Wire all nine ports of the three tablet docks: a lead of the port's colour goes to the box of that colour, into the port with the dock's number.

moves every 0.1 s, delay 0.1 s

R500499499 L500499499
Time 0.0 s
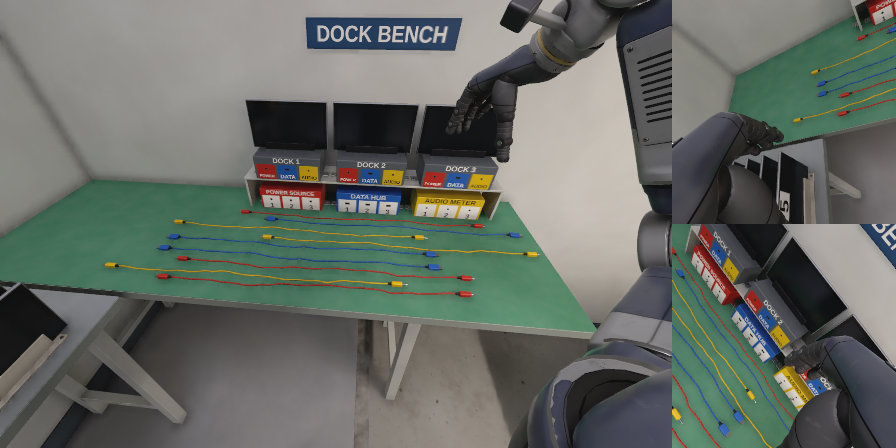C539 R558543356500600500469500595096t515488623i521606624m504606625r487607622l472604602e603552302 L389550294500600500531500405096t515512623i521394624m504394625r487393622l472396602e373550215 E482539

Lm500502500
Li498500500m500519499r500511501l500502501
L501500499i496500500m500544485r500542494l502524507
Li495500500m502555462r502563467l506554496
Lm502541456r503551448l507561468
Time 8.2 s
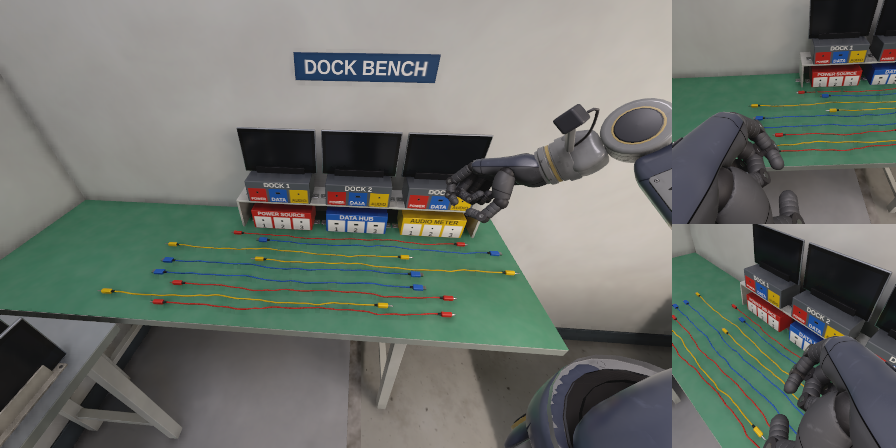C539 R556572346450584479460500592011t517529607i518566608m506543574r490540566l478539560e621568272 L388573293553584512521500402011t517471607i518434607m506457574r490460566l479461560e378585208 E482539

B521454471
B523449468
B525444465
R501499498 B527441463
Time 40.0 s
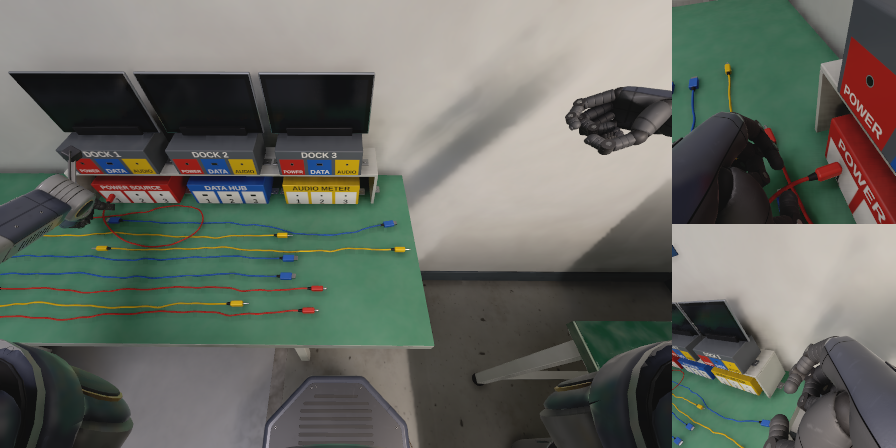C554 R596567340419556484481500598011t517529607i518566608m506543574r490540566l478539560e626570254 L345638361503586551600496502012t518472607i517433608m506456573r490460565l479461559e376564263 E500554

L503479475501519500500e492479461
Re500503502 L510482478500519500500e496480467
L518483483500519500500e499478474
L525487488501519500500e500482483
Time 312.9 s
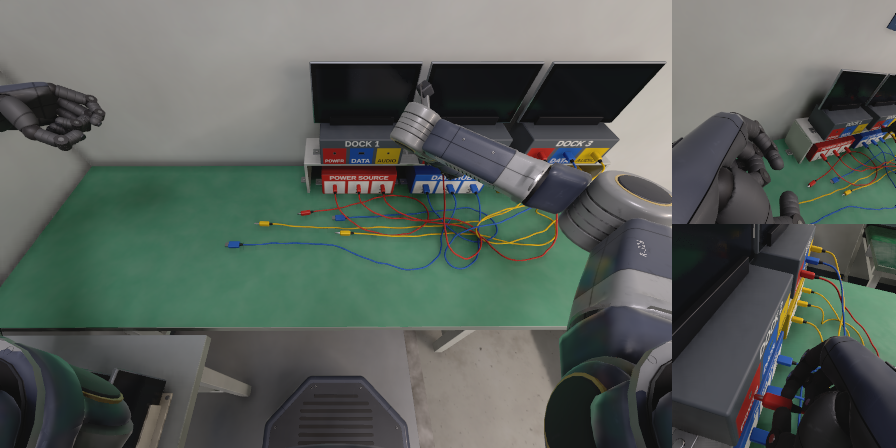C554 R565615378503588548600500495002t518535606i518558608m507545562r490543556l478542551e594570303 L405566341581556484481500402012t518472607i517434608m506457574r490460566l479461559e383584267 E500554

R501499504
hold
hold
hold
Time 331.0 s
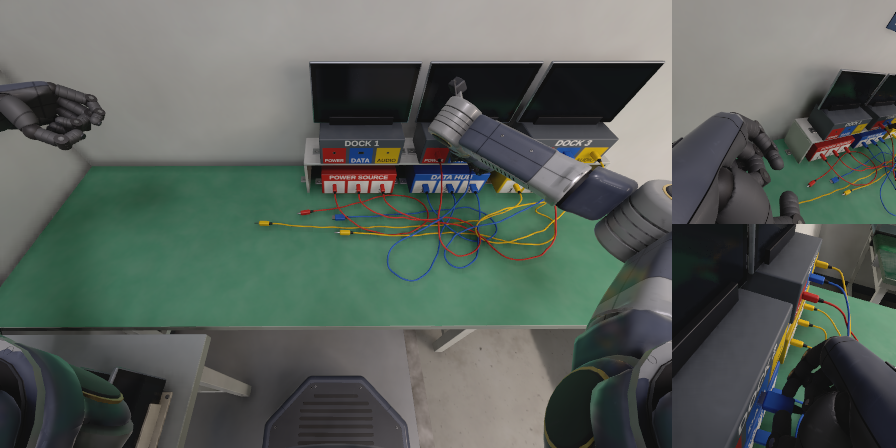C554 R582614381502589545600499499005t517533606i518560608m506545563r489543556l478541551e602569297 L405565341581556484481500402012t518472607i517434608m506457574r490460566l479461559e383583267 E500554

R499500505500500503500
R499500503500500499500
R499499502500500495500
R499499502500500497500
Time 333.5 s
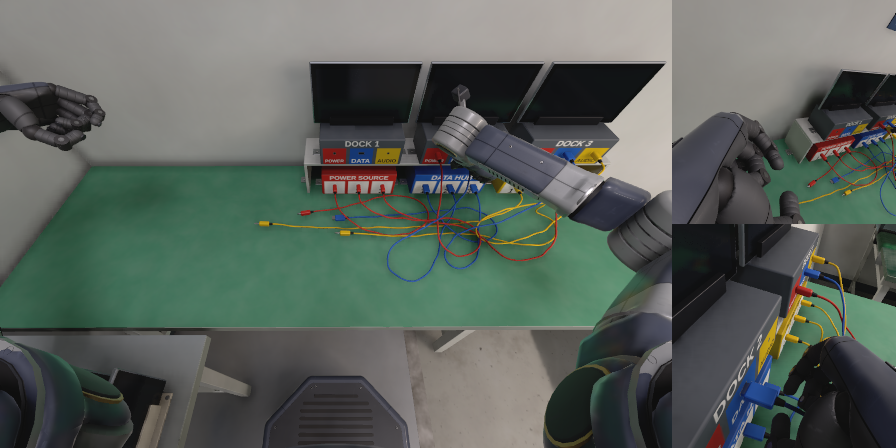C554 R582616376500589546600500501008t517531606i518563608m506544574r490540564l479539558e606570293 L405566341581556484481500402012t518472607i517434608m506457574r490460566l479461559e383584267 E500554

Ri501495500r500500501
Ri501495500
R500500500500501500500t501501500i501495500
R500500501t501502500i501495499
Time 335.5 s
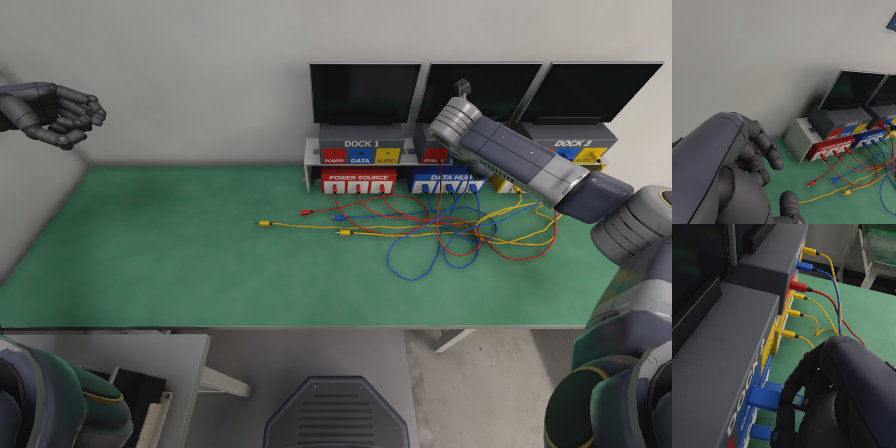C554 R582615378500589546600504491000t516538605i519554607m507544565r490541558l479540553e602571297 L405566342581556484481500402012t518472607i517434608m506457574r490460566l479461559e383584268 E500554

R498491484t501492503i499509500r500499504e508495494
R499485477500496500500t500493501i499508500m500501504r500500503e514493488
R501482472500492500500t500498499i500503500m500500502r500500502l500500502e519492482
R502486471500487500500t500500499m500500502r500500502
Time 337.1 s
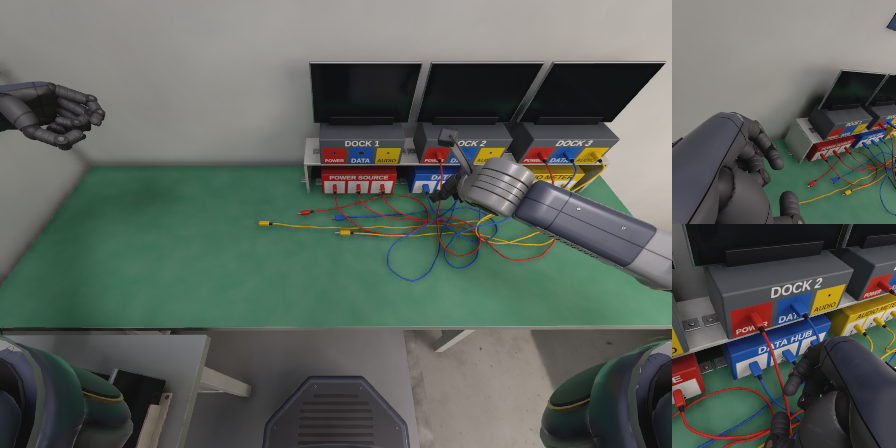C554 R557615354465588532570502571007t518531606i518563608m506543574r490540566l479539560e620570272 L405565341581556484481500402012t518472607i517434608m506457574r490460566l479461559e383583267 E500554

R473509497500480500500e499498503
R473509497500481500500e498499505
R473509497501481500500
R472509496501481501500
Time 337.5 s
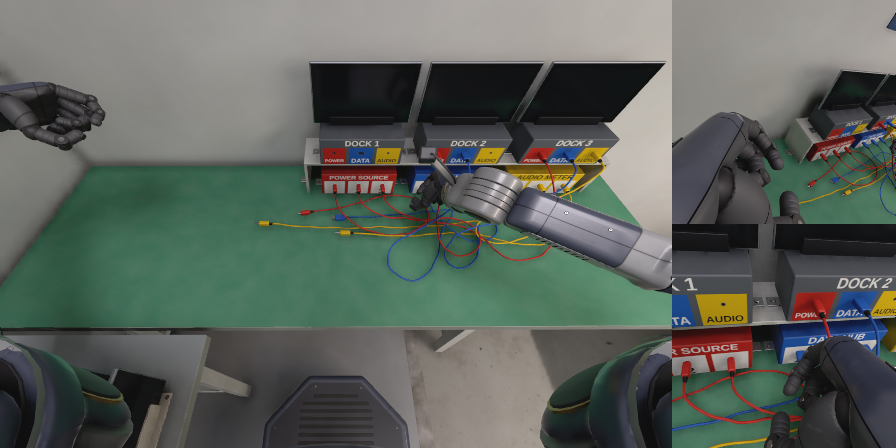C554 R545619352458588521546501589007t518531606i518563608m506543574r490540566l479539560e620571273 L405566341581556484481500402012t518472607i517434608m506457574r490460566l479461559e383584267 E500554

R472510496501481500500
R469516497500481500500e492500515
R466523497500482500500e488504519
R465528497501484500500e485513519
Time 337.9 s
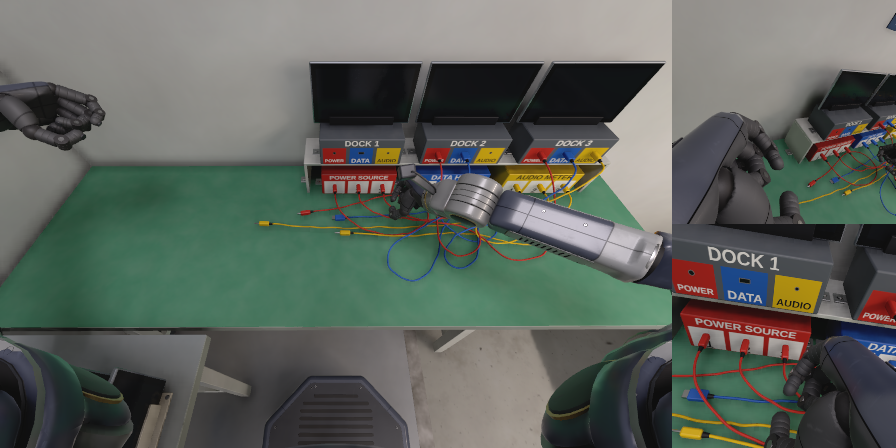C554 R531625351454588508519501598007t518531606i518563608m506543574r490540566l479539560e617571277 L405565341581556484481500402012t518472607i517434608m506457574r490460566l479461559e383583267 E500554

R467531497501487500500e483517518
R475526497500492500500
R484518497500495500500
R492509498
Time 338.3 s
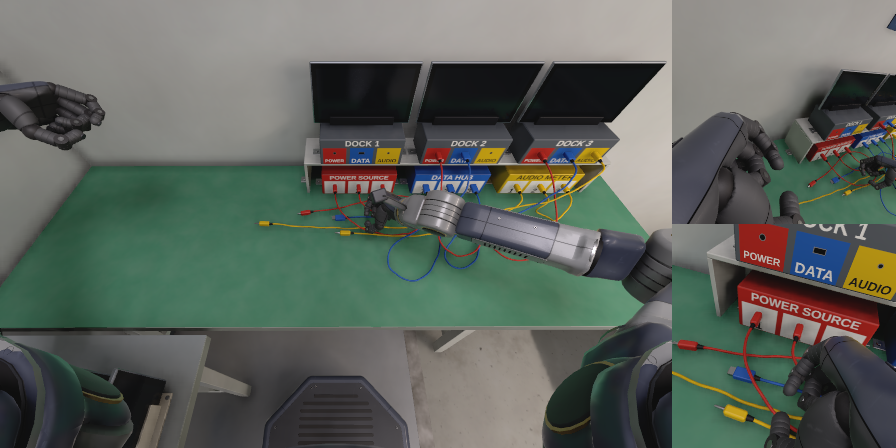C554 R518637349453588500502501600007t518531606i518563608m506543574r490540566l479539560e611577285 L405566341581556484481500402012t518472607i517434608m506457574r490460566l479461559e383583267 E500554

hold
hold
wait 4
R501499500
hold
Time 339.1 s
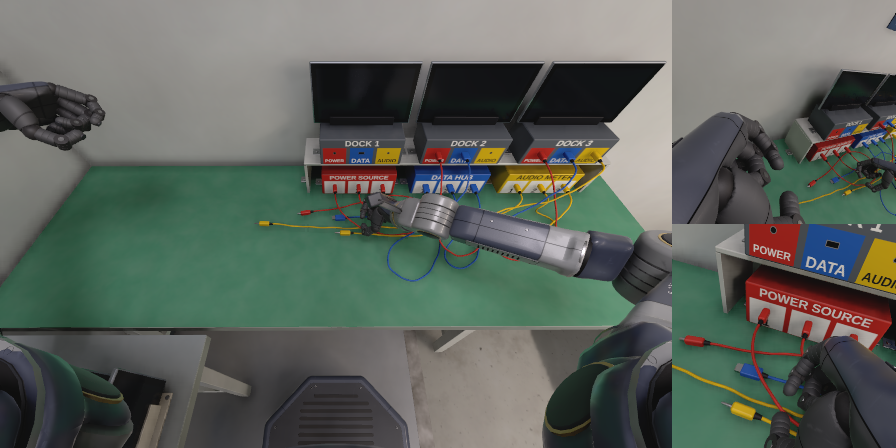C554 R517639349453588500500500600007t518531606i518563608m506543574r490540566l479539560e609579286 L405566341582556484481500402012t518472607i517434608m506457574r490460566l479461559e383583267 E500554

R501499499
hold
R500501499
R494506499
R487513499
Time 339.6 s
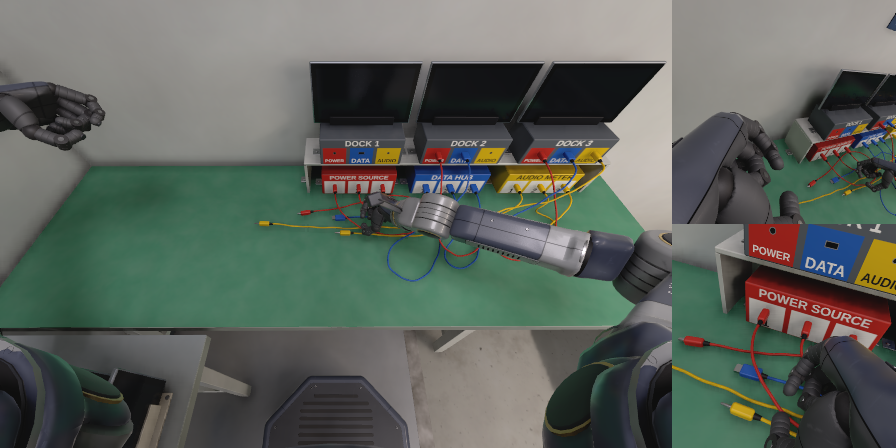C554 R517639350453588500500500600007t518531606i518563608m506543574r490540566l479539560e609579286 L405566341581556484481500402012t518472607i517434608m506457574r490460566l479461559e383583267 E500554

R482518499
R482521499501501500500
R487517499e487517503
R493512499e492508503
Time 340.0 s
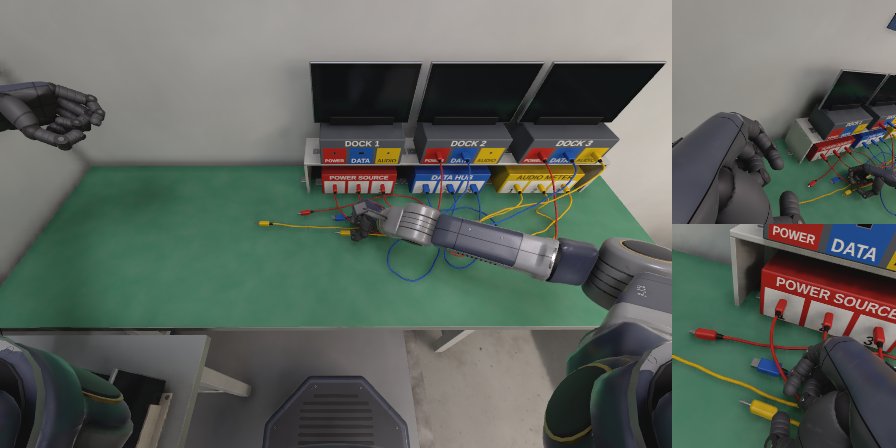C554 R510646350453588500501500600007t518531606i518563608m506543574r490540566l479539560e603588287 L405566341581556484481500402012t518472607i517434608m506457574r490460566l479461559e383583267 E500554

R498506499
hold
hold
Rt500504500i500496500
Rt500505500i500495500
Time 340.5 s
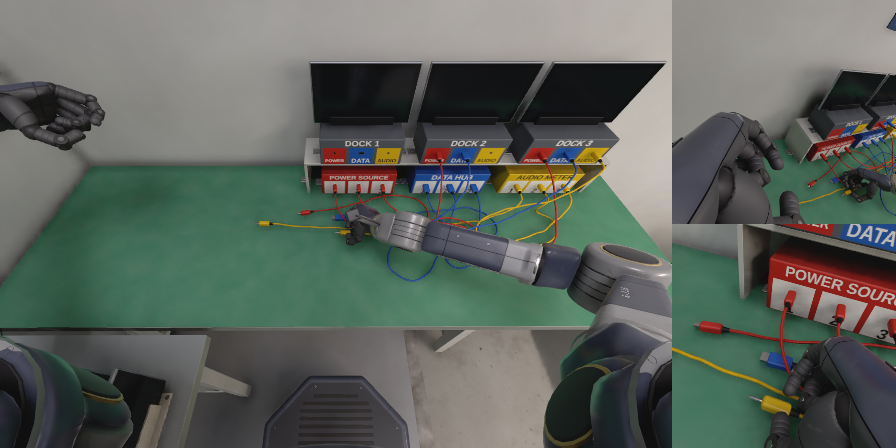C554 R508650350453588501501500600007t518531606i518563608m506543574r490540566l479539560e601590288 L405565341581556484481500402012t518472607i517434608m506457574r490460566l479461559e383583267 E500554

hold
Rt500499500i501495500
Rt500496500i501495500
Rt500499499i500498499
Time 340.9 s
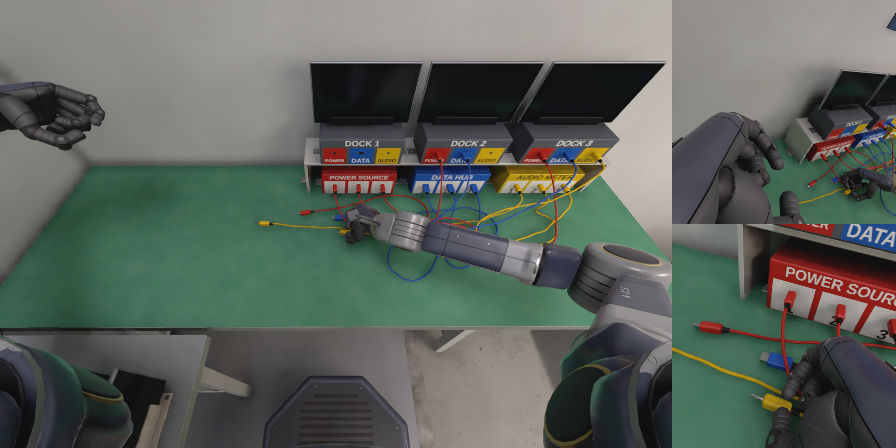C554 R508650350453588501501500600002t518535607i518559608m506543574r490540566l479539560e601590288 L405566341582556484481500402012t518472607i517434608m506457574r490460566l479461559e383583267 E500554

R500500498t500503499i500498499m500500498r500500498l500501498
Rm500500497r500500497l501500497
R501499497i500498499m500500497l501500497
R501499496m500500497r500500497l500501498
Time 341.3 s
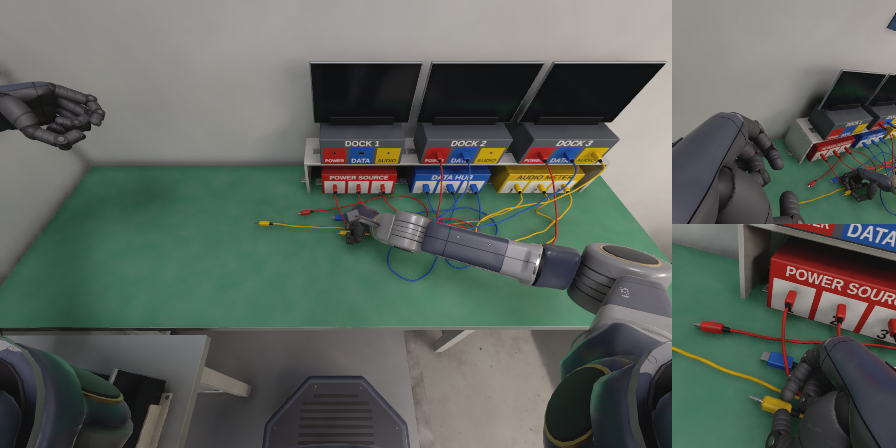C554 R508650349453588501501500600001t518534606i518557608m506543573r490540564l479539558e601590288 L405566341582556484481500402012t518472607i517434608m506457574r490460566l479461559e383583267 E500554

Rm500500497
R501500498r500501498l500501499
Rt500502499
hold
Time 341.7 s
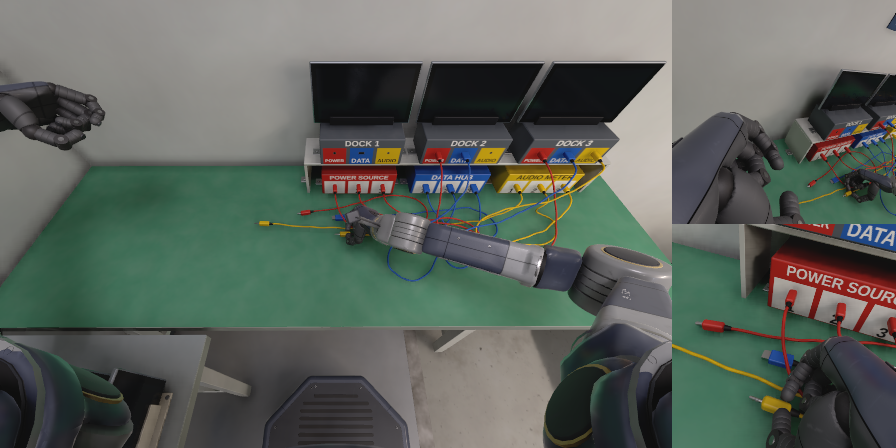C554 R508650349453588501501500600001t518534606i518557608m506544569r490540562l478540556e602591287 L405566341582556484481500402012t518472607i517434608m506457574r490460566l479461559e383583267 E500554

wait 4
R501501498
hold
hold
R500500499
hold
Ri500499499m500500501r500500501
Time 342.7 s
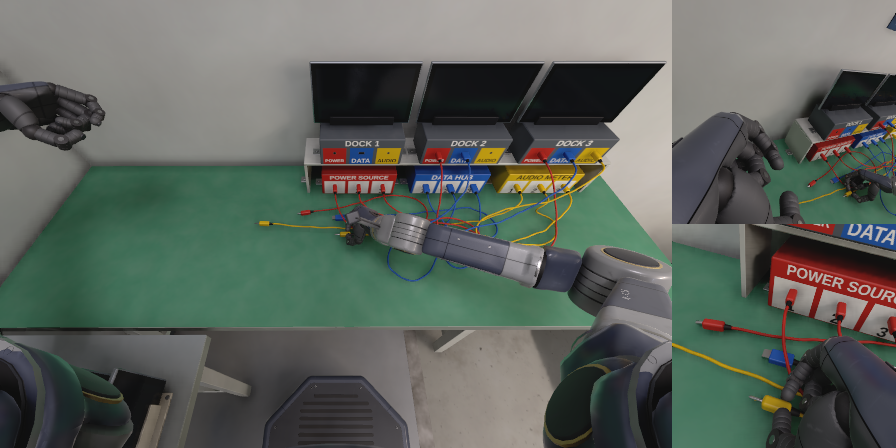C554 R508650348453588501501500600001t518535606i518558608m506543569r490541561l479540555e602591287 L405566341582556484481500402012t518472607i517434608m506457574r490460566l479461559e383583267 E500554

Rt500499500i500501500m500500502r500500502l500500502
Rt500498500i500503500m500500505r500499505
R501500499i500504500m500500505
Rm500500502r499500502l500500502
Ri499502500m500500501r499500501
R501500499
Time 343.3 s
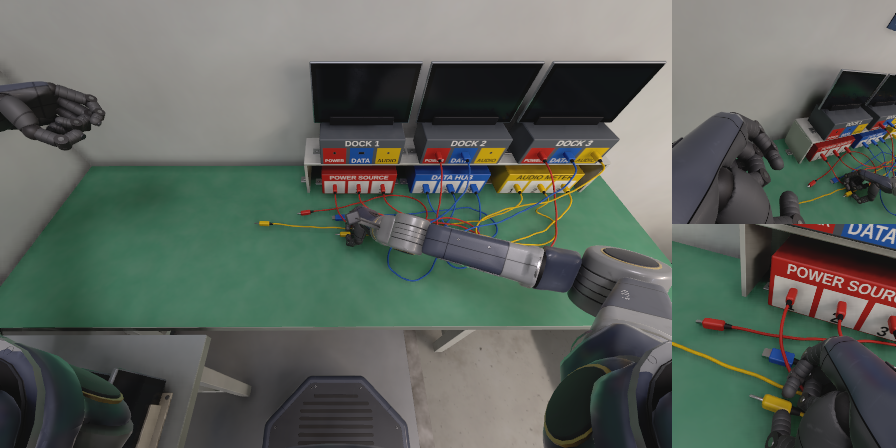C554 R508650348453588501501500600005t517533606i518562608m506543574r490540566l478540558e602591287 L405566341582556484481500402012t518472607i517434608m506457574r490460566l479461559e383583267 E500554

R501501499l500499501
R501502499i500499500
hold
R501501499
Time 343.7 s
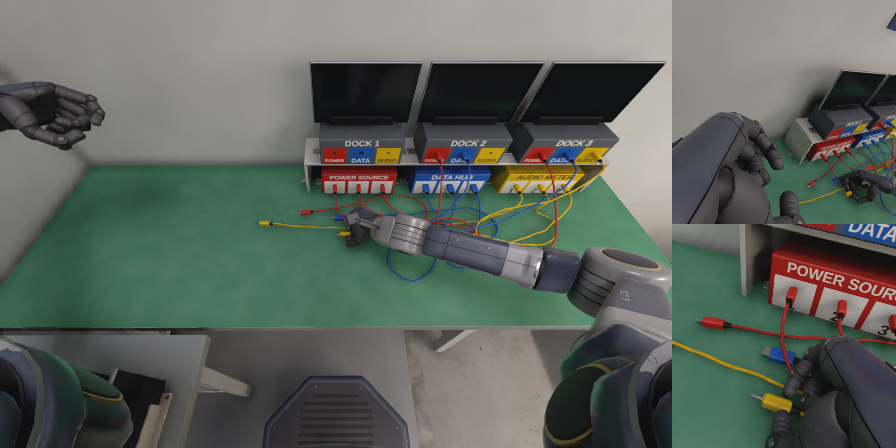C554 R508651348453588501501500600005t517533606i518562608m506543574r490540566l478540559e602591287 L405565341582556484481500402012t518472607i517434608m506457574r490460566l479461559e383583267 E500554

Rl501500500
hold
hold
Rt500505500i501495500
hold
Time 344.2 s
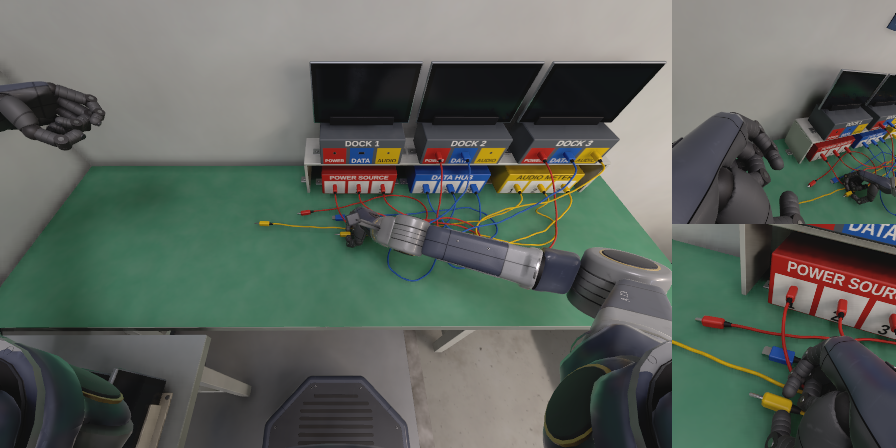C554 R508651348453588501501500600005t517533606i518561608m506543574r490540566l479539559e602592287 L405566341582556484481500402012t518472607i517434608m506457574r490460566l479461559e383583267 E500554

Ri500495500
Rt500500499i500497498
R500500499t501505497i501493496m500500498r500500497l500500498
Rt501511494i502489493m500500497
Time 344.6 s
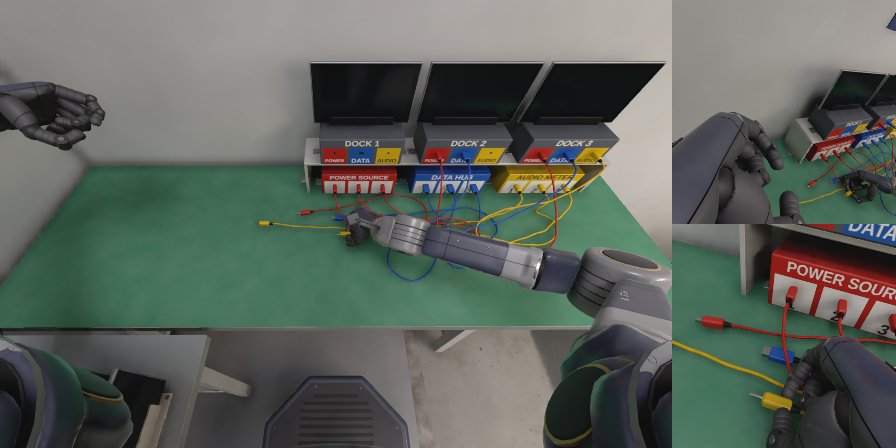C554 R508651348453588501501500600001t517535607i518559609m506543574r490540566l479539559e602592287 L405566341582556484481500402012t518472607i517434608m506457574r490460566l479461559e383583267 E500554

Rt501512493i502488493m500500497l501500497
Rm500500497r500500497
Rm500500497l501501498
Rm500500497r500500497l500500498
Rm500500497r500500497l500500498
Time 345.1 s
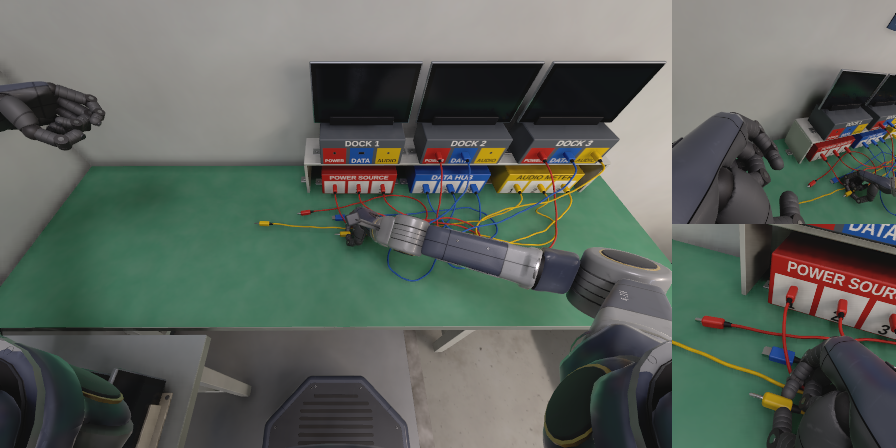C554 R508651348453588501501500600000t517535606i518558608m506543570r490540563l479540556e601592287 L405566341582556484481500402012t518472607i517434608m506457574r490460566l479461559e383583267 E500554

R501493499
R502482499m500500497r500501497l500501498
R509472500500503500500
R519464501500507501500e514481497
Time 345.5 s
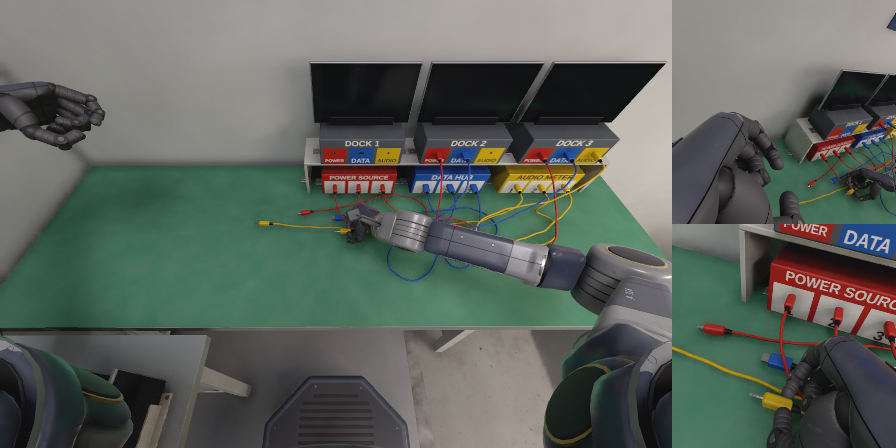C554 R509646348453588501502500600000t517535606i518558608m507543566r490540559l478540553e602590287 L405566341582556484481500402012t518472607i517434608m506457574r490460566l479461559e383583267 E500554

R530461502500511501500m500501498r500501498l500501498e518479492
R538462503500513500500e520480487
R542464503500515500500e519483484
R544466504500517500500m500501499r500502499e518484483
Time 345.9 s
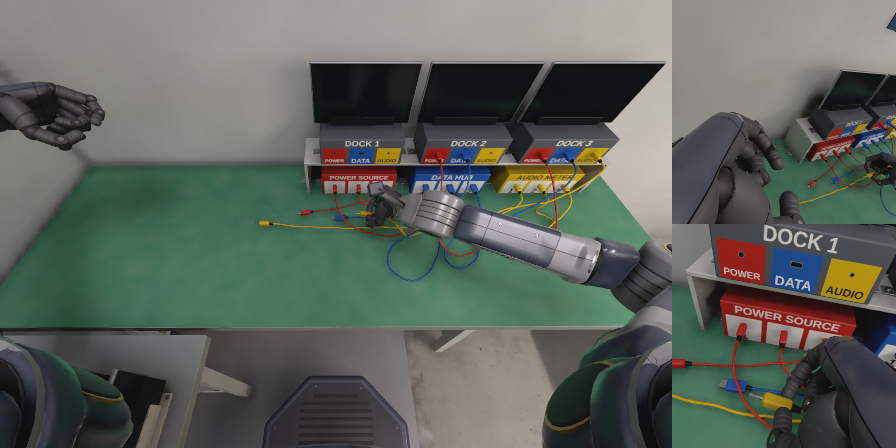C554 R522630350454588509519500598001t517535606i518558608m507544563r490541556l478542551e610582283 L405566341582556484481500402012t518472607i517434608m506457574r490460566l479461559e383584267 E500554

R545471504500517500500e516485483
R545476503500518500500e513489483
R544481503500519500500e510493485
R543487503500519500500e507496487
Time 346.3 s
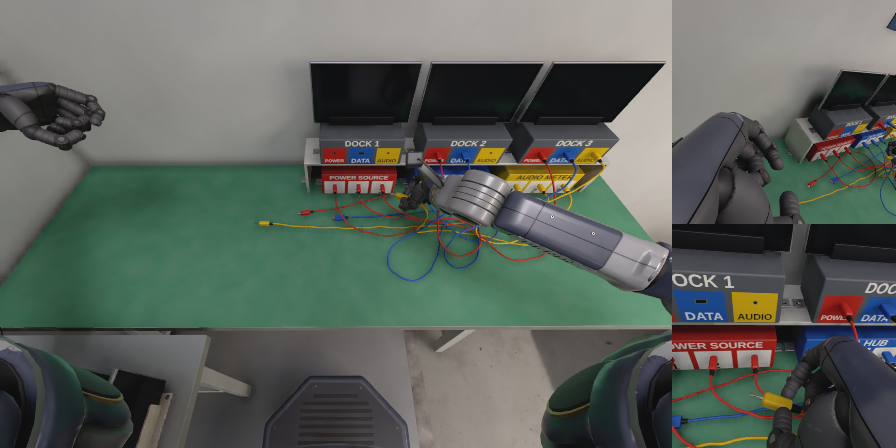C554 R542618352458588522545500589001t517535606i518558608m506545563r490543556l478542551e617576275 L405566341582556484481500402012t518472607i517434608m506457574r490460566l479461559e383584267 E500554

R543492504500519500500e506498488
R542493504500519499500e505498490
R542493503500519499500e504497492
R542493503500519500500e503498493
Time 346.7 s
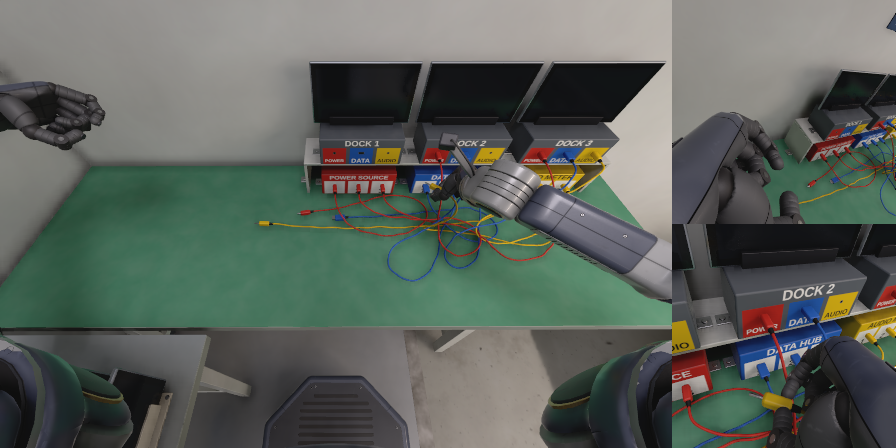C554 R561614355466588533569500573001t517535606i518558608m506545563r490543556l478542551e621575269 L405566341581556484481500402012t518472607i517434608m506457574r490460566l479461559e383584267 E500554

R542493504500519500500e502499495
R541493504500519500500e502497497
R542493504500519500500e501495499
R541493503500519499500
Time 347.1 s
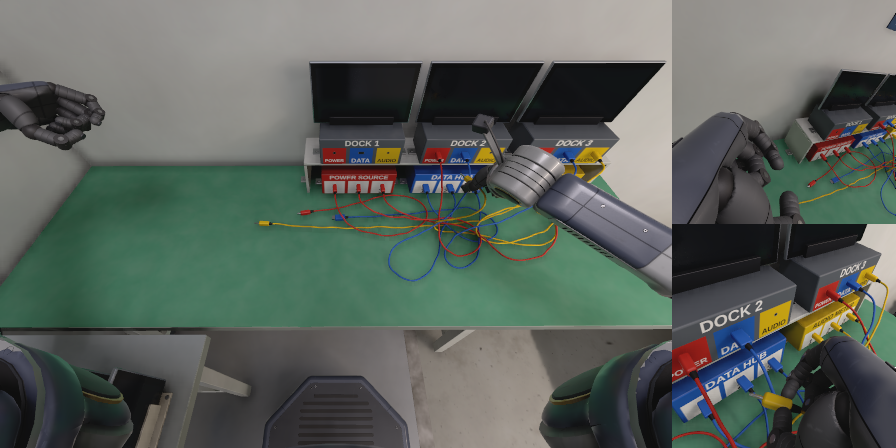C554 R577611357475588540585500553001t517535606i518558608m506545563r490543556l478542551e622573266 L405565341581556484481500402012t518472607i517434608m506457574r490460566l479461559e383583267 E500554

R538494505500519499500
R534496508500518500500
R526500512500517500500e494498516
R516504516500515500500e491497523
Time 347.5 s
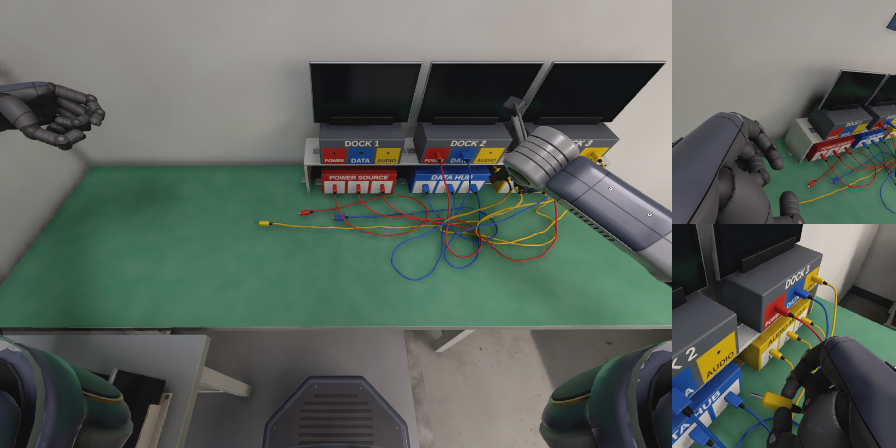C554 R596609360489588546597500524001t517535606i518558608m506545563r490543556l478542551e622573267 L405565341581556484481500402012t518472607i517434608m506457574r490460566l479461559e383583267 E500554

R507507520500513499500
R502508522500512499500
R500508521501510500500
R499507518501509500500
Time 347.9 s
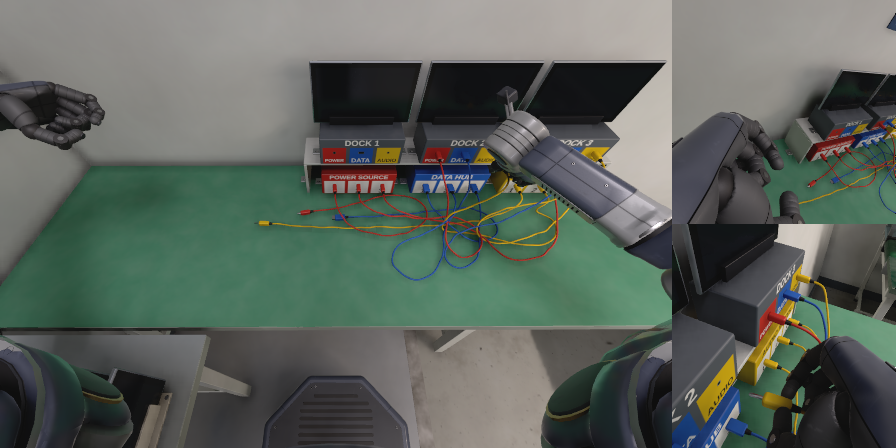C554 R599612370498588547600500504001t517535606i518558608m506545563r490543556l478542551e617573278 L405565341581556484481500402012t518472607i517434608m506457574r490460566l479461559e383583267 E500554

R499505512500506500500
hold
hold
hold
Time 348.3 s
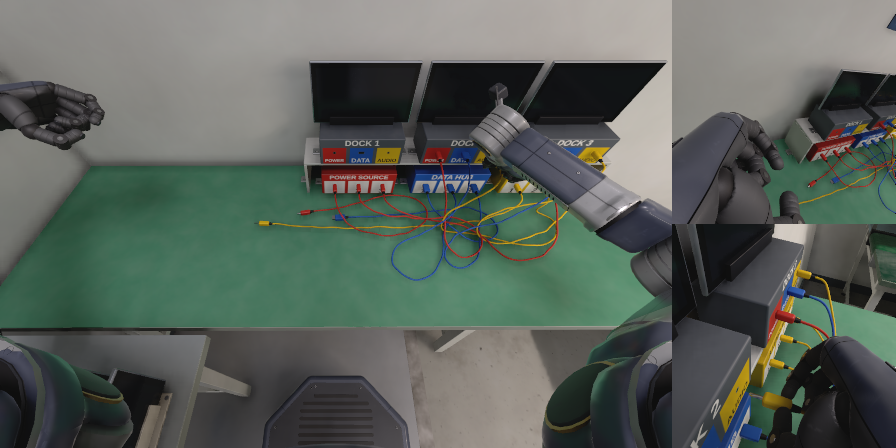C554 R599614374502588547600500497001t517535606i518558608m506545563r490543556l478542551e612574284 L405565341581556484481500402012t518472607i517434608m506457574r490460566l479461559e383583267 E500554

hold
R501500503499501500500
R500500507498502500500e493496510
R500500507e494495509
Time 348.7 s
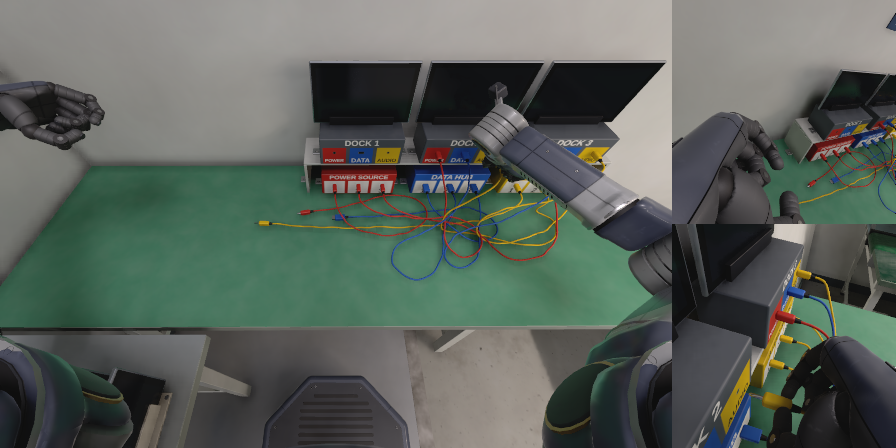C554 R599614375502589546600500497001t517535606i518558608m506545563r490543556l478542551e611574285 L405565341581556484481500402012t518472607i517434608m506457574r490460566l479461559e383583267 E500554

R501500505
R500499504
R500499503
R501499502
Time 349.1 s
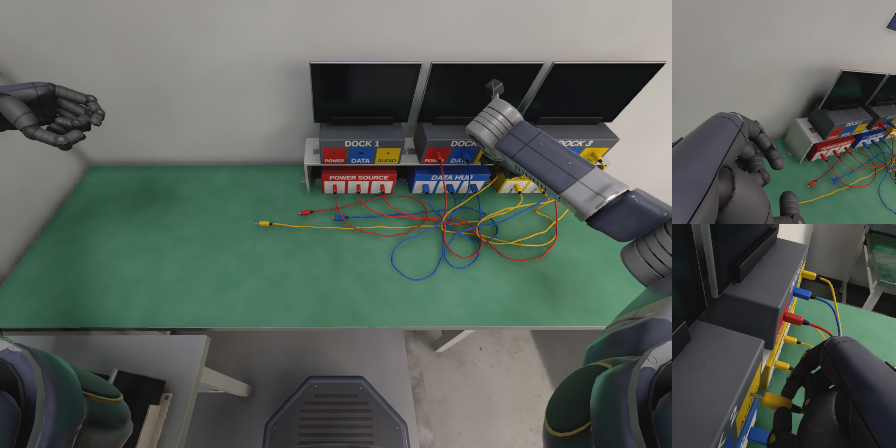C554 R599614378502589545600500496001t517535606i518558608m506545563r490543556l478542551e610573288 L405566341581556484481500402012t518472607i517434608m506457574r490460566l479461559e383584267 E500554

hold
hold
hold
hold
R500500499
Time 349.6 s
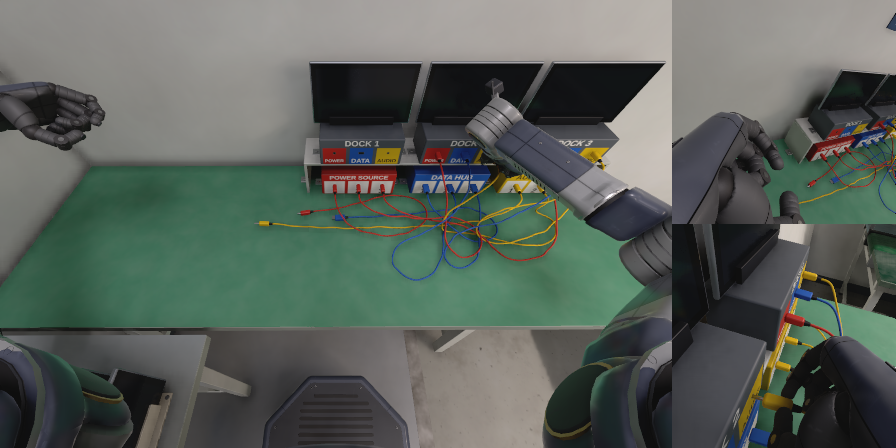C554 R599614378502589545600500496001t517536606i518558608m506545563r490543556l478542551e609573288 L405566341581556484481500402012t518472607i517434608m506457574r490460566l479461559e383584267 E500554

Rt504517490i504482489
Rt504521487i505479486
R500500500i505479485
R501500502t504522486
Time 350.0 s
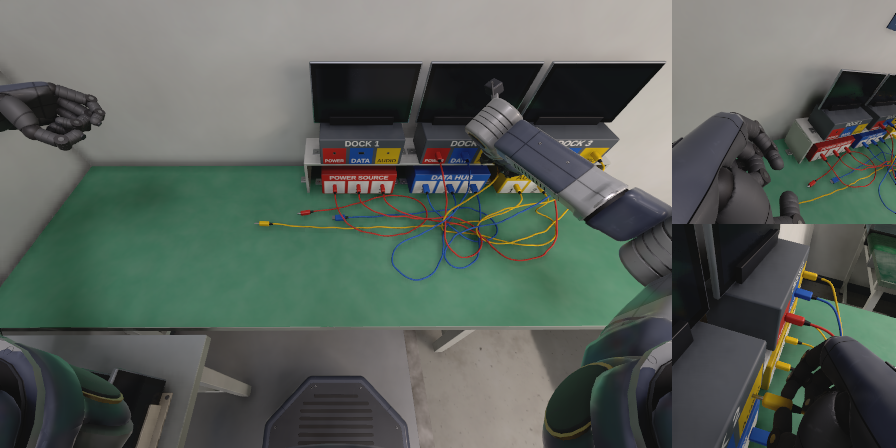C554 R599614378502589546600500496001t517535606i518558608m506545563r490543556l478542551e609573288 L405566341581556484481500402012t518472607i517434608m506457574r490460566l479461559e383583267 E500554

R500499504
R500499506
R499499507
R499499506
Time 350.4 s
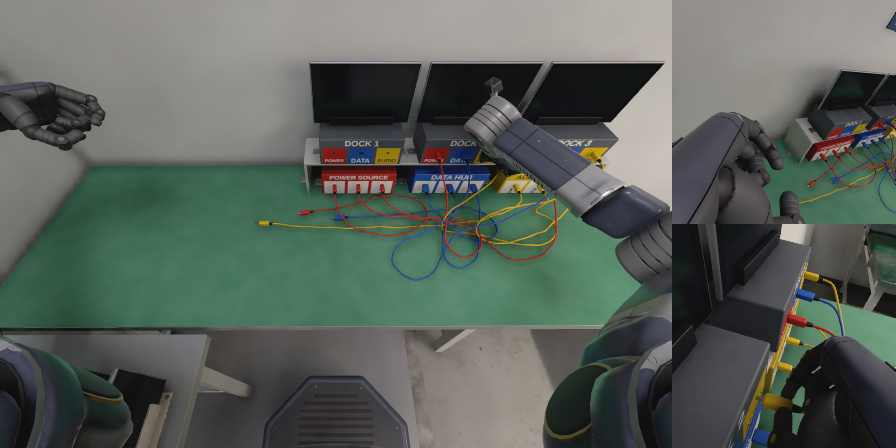C554 R599614380502589545600500495001t517536606i518558608m506545563r490543556l478542551e608573290 L405565341581556484481500402012t518472607i517434608m506457574r490460566l479461559e383584267 E500554

R499499507
R499499507
R499499505
hold
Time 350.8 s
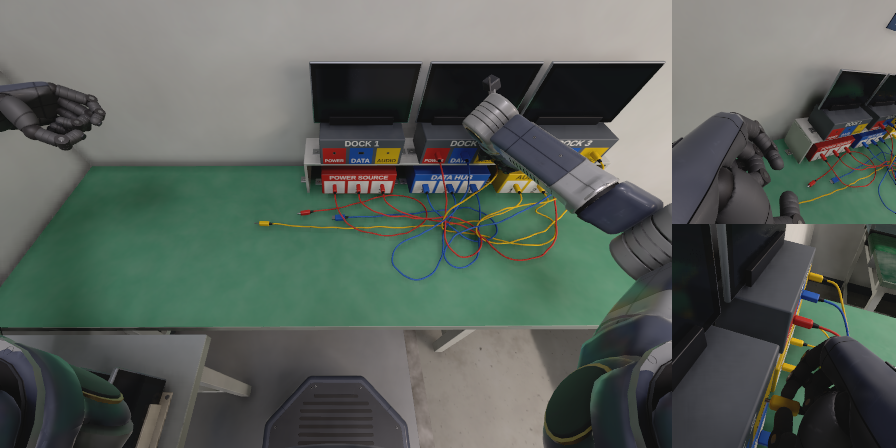C554 R599614382503589545600500495001t517536606i518558608m506545563r490543556l478542551e607572291 L405565341581556484481500402012t518472607i517434608m506457574r490460566l479461559e383583267 E500554

hold
Rt502512494i502488493
R500500501t499500500i500499500
R500500500t500498500i500501500
R501500499t501497501i500503500
R501500498t501498500
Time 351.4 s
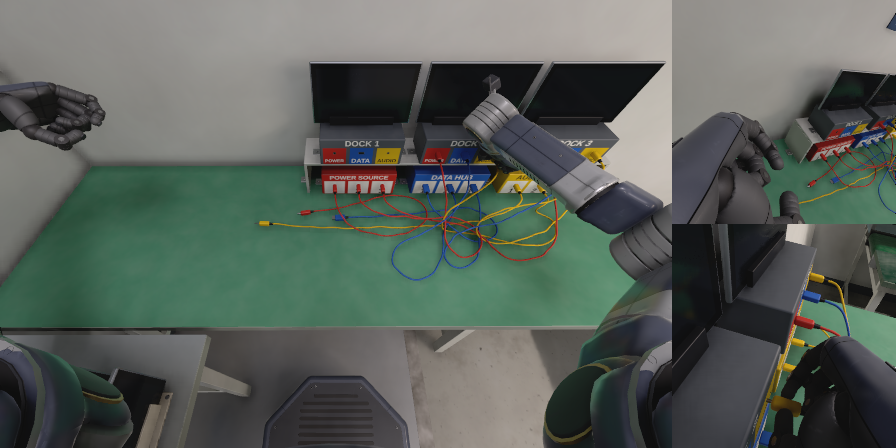C554 R599614382502589546600500495002t516535606i518559609m506545563r490543556l478542551e607572291 L405566341581556484481500402012t518472607i517434608m506457574r490460566l479461559e383583267 E500554

R501500495
R501500490500498500500i500501500m500499502r500499501l500499501
R501501487500497500500m500499506r500499502e508500491
R501502486500497500500t501500500r500498506l501498505e508501490
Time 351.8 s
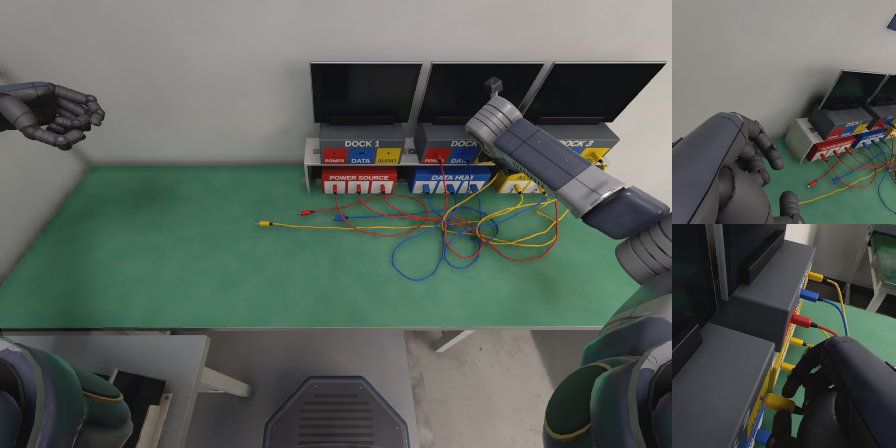C554 R599614379502589546600500497005t517533606i518561608m506544564r490542556l478541551e609573289 L405566341582556484481500402012t518472607i517434608m506457574r490460566l479461559e383583267 E500554

R502502488m500500506e506501492
R501501493m500500504r500499504
Ri500500499m500500504r500500504l500500503
Rm500500503r500500502
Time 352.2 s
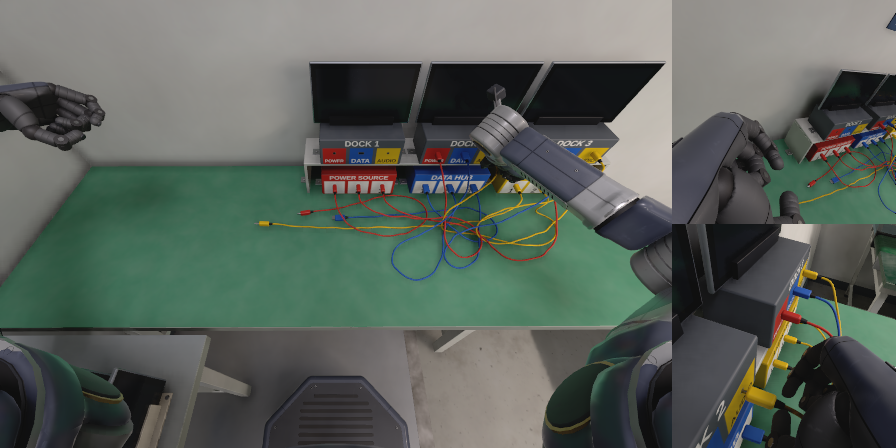C554 R599615376501589546600499499005t518533606i518562608m506544571r490540562l479539556e611573285 L405566341581556484481500402012t518472607i517434608m506457574r490460566l479461559e383584267 E500554

R500500499500499500500r500500502
Rm500500502r500500502l500500502
hold
Rt500504500i500496500
